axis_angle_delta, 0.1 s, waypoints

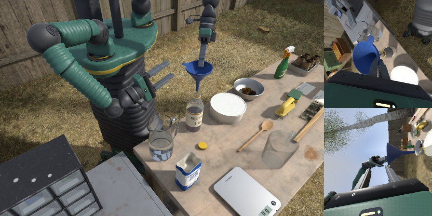R 429 -230 379, 44 86 25, 24 15 -96, 50. L 518 -77 343, 10 -48 -87, -15 86 -49, 7. Base. Camera 740 -891 851, -34 65 -68, 90 44 -2

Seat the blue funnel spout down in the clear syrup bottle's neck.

right position: 0.1 0.0 0.1; rotation: -0.87 0.35 -0.34 0.9
left position: 0.0 0.0 -1.5; rotation: -0.57 0.43 0.70 0.6; gripper: 0.4
base: 0.0 0.1 0.0
